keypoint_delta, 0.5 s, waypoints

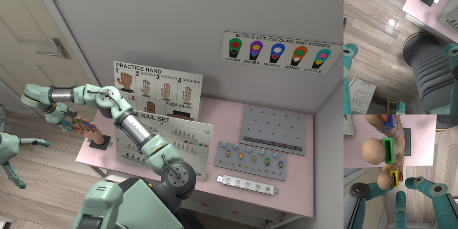R -530 966 520, 11 99 2, -73 10 -68, 17, tips 0 -17 146, 14 8 147, -14 8 146. L -542 752 277, 0 100 0, 73 0 68, 142, tips 0 82 147, 71 -41 147, -71 -41 147. Base. Camera 1149, -7 87 49, 100 8 0

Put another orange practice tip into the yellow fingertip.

R514404502500499499500499499t500500500i500500500m500500500 L500500500 B500500500
